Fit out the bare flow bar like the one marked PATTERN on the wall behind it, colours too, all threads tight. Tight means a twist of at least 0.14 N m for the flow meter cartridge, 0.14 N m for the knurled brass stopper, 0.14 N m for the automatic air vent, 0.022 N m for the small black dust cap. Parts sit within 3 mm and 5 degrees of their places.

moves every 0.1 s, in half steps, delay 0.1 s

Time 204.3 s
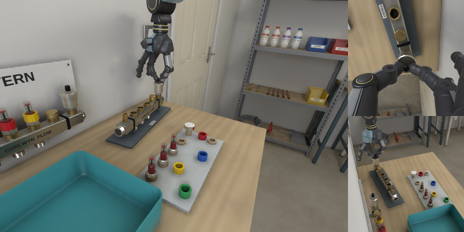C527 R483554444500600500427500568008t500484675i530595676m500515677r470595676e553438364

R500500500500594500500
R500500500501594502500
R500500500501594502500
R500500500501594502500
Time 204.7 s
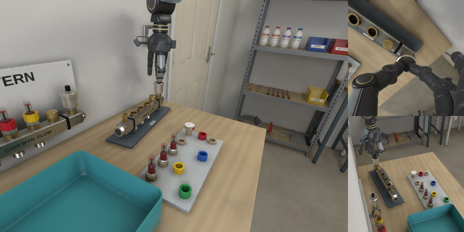C527 R483554444500600500487500599008t500484676i530595676m500515677r470595676e548438360

R501500502500594500500
R501500502502594499500
R501500502502594499500
R502500499503594500500
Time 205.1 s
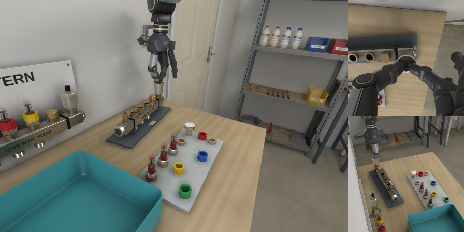C527 R483554444500600499552501585008t500484676i530595676m500515677r470595676e543439356

R503500500501594502500
R501500502500594500500
R501500502502594499500
R501500502502594499500
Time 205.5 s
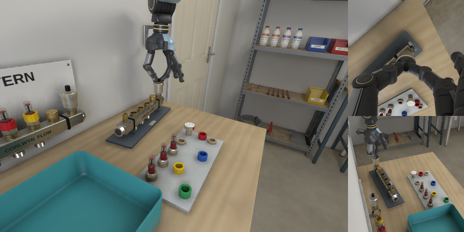C527 R483554444499600499594501533008t500483676i530595676m500515677r470595676e538440352

R502500499502594499500
R501500502500594500500
R502500499502594499500
R503500500502594499500
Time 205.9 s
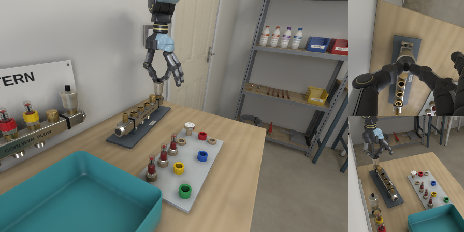C527 R483554444499600500594501466009t500483676i530595676m500515677r470595676e533442348

R501500502502594499500
R501500502500572500500
R503500500500534500500
R503500500500508500500
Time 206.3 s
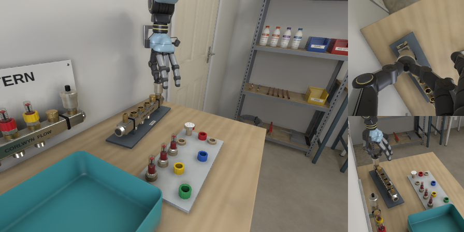C527 R483554444500600500557500418008t500483676i530595676m500515677r470595676e529445345

hold
Rm500488495
Rt500504499m500494498
Rt500499500m500499500
Rm500501500
R500500500t500499500
Rm500501500
Rt500499500m500502500
Rt500494500i500504498m500506500r500504498
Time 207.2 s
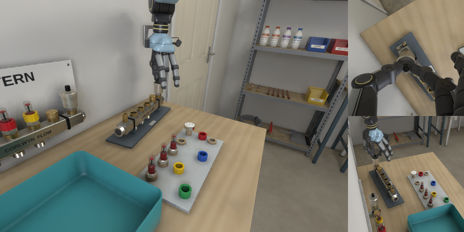C527 R483554444500600500553500416012t500481676i530595676m500517677r470595676e529445345

Rt500492499i500515492m500506500r500516491
Rt500494499i500517491r500517491
Rt500498500i500520487m500502501r500516490
R500488500i500516489r500515489
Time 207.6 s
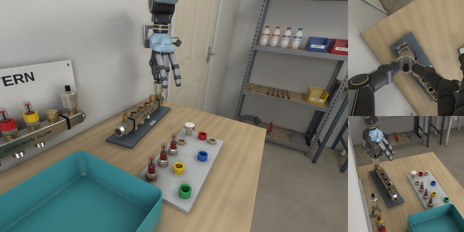C527 R483554444500600500554500416024t500475676i530609668m500522677r470610668e529445345

R500470500t500499500i500512491m500501500
R505462481500484500500i500507494m500501500r500509492
R513468450499458498500
R519482422499436498500i500502498r500503497
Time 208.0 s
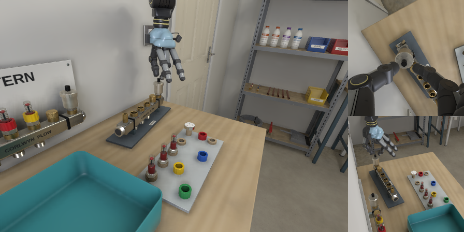C527 R484549441500600500560500420026t500474676i530623658m500523678r470622659e530442343

R520494405500424500500
R524506400500420500500
R524510397499420498500e537426457
R524512397499420498500
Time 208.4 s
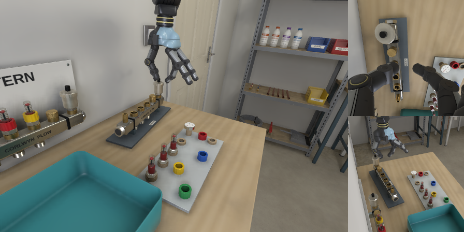C527 R488548422499600501593501463026t500474676i530625657m500524678r470624657e534425333

R524514400499418498500
R524518400499418498500
R521520400499420498500
R521522400499420498500
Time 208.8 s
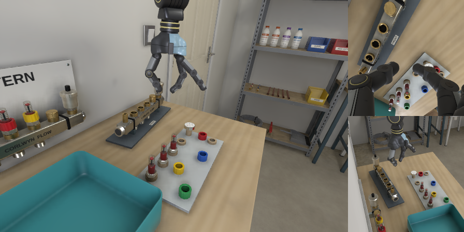C527 R493552401499600501598501522026t500474676i530625657m500524678r470624657e543412325

R524522400499420498500
R525526402499420498500
R524528403499420498500
R521532410499424498500
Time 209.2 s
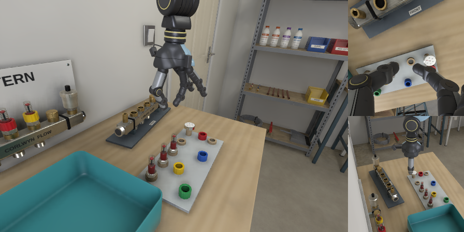C527 R498557380500600501569500572026t500474676i530625657m500524678r470624657e550404321

R518534421499432498500
R514534439497444500500
R508532460497456500500
R505524478500474500500
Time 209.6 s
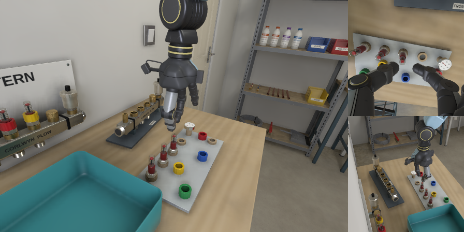C527 R501564365500600500529500596027t500474676i530625657m500524678r470624657e553401320

R502512490500490500500
hold
hold
R500502503
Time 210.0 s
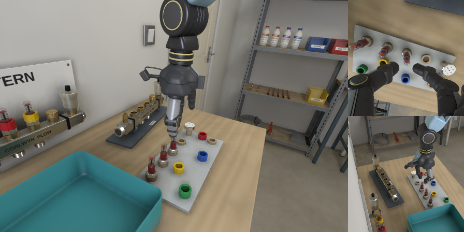C527 R502566363500600500521500598027t500474676i530625657m500524678r470624657e552402321

R500518503
R500534503
R501538502
R500528500
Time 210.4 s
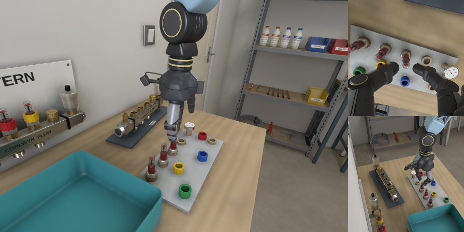C527 R502571363500600500521500598027t500474676i530625657m500524678r470624657e551404322

R500514500
hold
R501500502
Rt500501500m500498500
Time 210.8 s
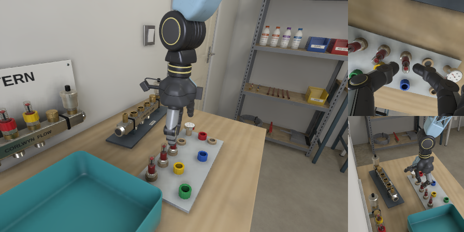C527 R502574363500600500521500598027t500474676i530625657m500524678r470624657e549406324

Rt500505500m500495500
hold
Rm500495500
Rt500505500m500495500
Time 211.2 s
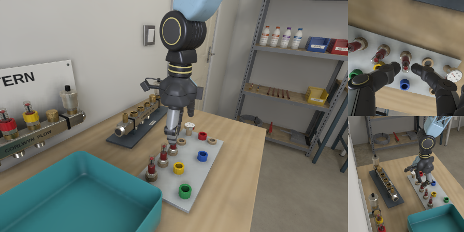C527 R502574363500600500521500598019t500478676i530625657m500520678r470624657e549406324

Rt500505500m500495500
Rm500495500
Rt500501500m500499500
Rt500504498i500498502m500493497r500498502
Rt500508497i500494505m500486494r500495505
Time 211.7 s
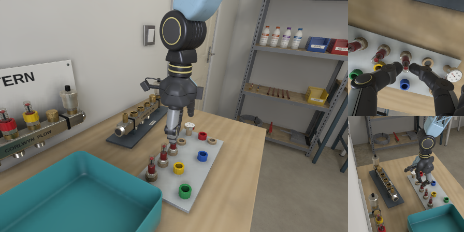C527 R502574363500600500521500598012t500481676i530625657m500516679r470624657e549406324

Rt500511495i500493506m500482492r500493506
Ri500492506r500492506
Rt500511496i500492506r500492506
Ri500492506m500483493r500492506
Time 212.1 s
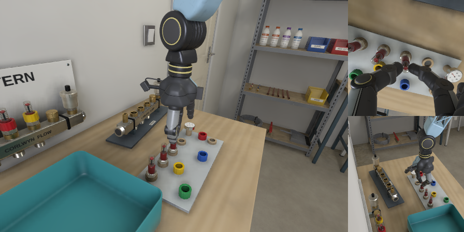C527 R502574363500600500521500598009t500482675i530618662m500514678r470618663e549406324

Ri500492505r500492505
R500496500i500492505r500492505
R500484500i500492505r500492505
R498470501500496500500i500492505r500492505
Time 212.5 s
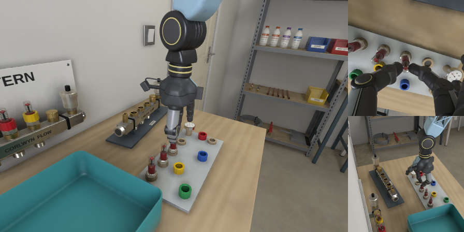C527 R502574363500600500521500598009t500482675i530608669m500514678r470608669e549406324

R495466507500472500500i500492505r500492505
R491468515500446500500i500492504r500493503e533488524
R487470529499422498500e539496541
R483470540499408498500
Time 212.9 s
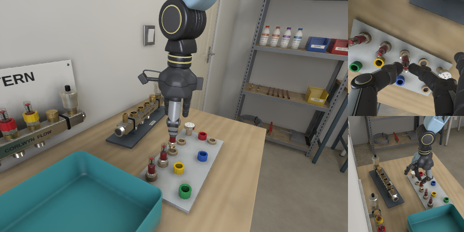C527 R501567365500600500502500600009t500482675i530599674m500514678r470599675e553403324

R479472543500402500500i500497501r500497501
R477476545500402500500
R477478545497402500500
R476478546499400498500
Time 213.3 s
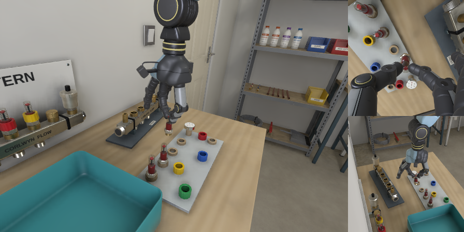C527 R497562373500600500438500578009t500482675i530595676m500514678r470595676e561404334

R476478546500402500500
R477480545500404500500
R477482545498404501500
R477484545498404501500
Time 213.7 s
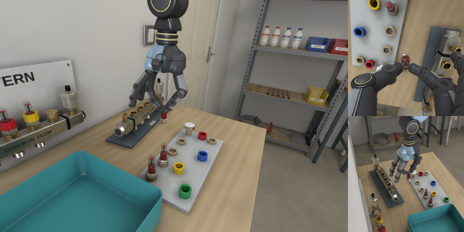C527 R492557383500600500402500519009t500482675i530594676m500515678r470595676e566408345

R477484545500406500500
R479484543500408500500
R477484545500410500500e525534552
R477486545500410500500
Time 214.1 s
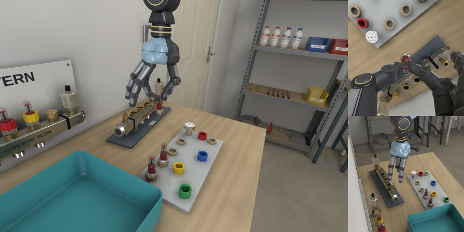C527 R487553392500600500412500452009t500482675i530594676m500515678r470594676e571414356

R477488545501410502500
R478490542501410502500
R479490543500412500500
R479490543500414500500
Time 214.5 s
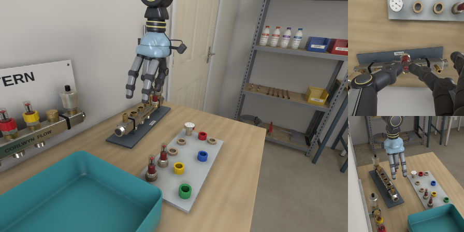C527 R482551401500600500460500409009t500482675i530594676m500515678r470594676e575422366

R478492542500416500500
R478494539500416500500
R481498539500416500500e505550537
R479500541501418502500e504552536
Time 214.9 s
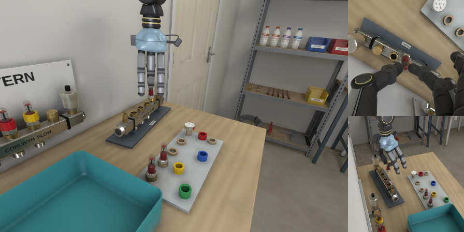C527 R478549410500600500520499402009t500482675i530594676m500515678r470594676e577432374

R482506535501422502500
R486516527500430500500
R493516516500452500500
R496508508
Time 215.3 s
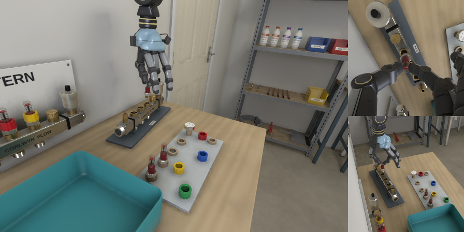C527 R475550418500600499570499428009t500482675i530594676m500515678r470594676e577442380

R500500500501496502500
hold
hold
R502504499
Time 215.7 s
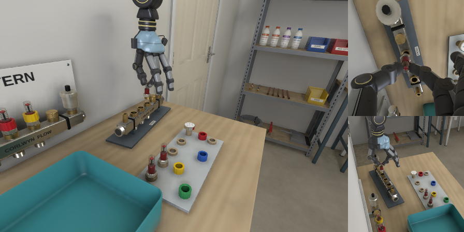C527 R474551419500600500576500435009t500482675i530594676m500515678r470594676e577444381

R502512496
R502520496
R502522499
R500518500
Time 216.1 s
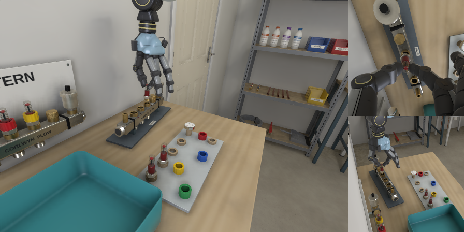C527 R474554418500600500576500435009t500482675i530594676m500515678r470594676e577444382

R500512500
R500508500
R502506499
R502504499500522500500
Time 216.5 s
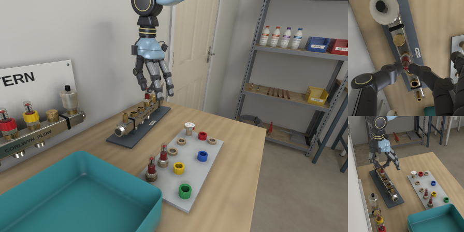C527 R474557418500600500576500435009t500482676i530594676m500514678r470594676e576446382

R502502499500558500500
R500502500500582500500e484484484
R500502500500592500500
R500502500500594500500
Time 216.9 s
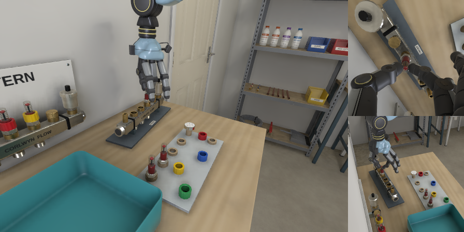C527 R474557418500600500550500413009t500482676i530594676m500514678r470594676e574443380

R500502500500594500500
R500502500500594500500
R502502499500594500500e481482480
R502502499500594500500
